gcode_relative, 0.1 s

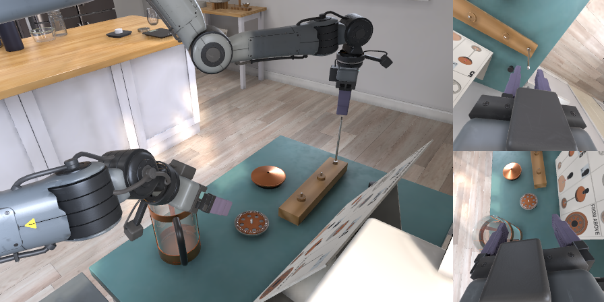R 276 55 214, 19 68 -71, 97 -26 0, 94. L 488 525 220, 0 0 -100, -1 100 0, 32. Base. Camera 528 -390 636, -34 77 -53, 93 37 -6

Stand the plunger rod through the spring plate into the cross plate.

T2 G91 G1 X0.1 Y0.5 Z-12.0 A0.0 B0.0 C0.0 S20.2
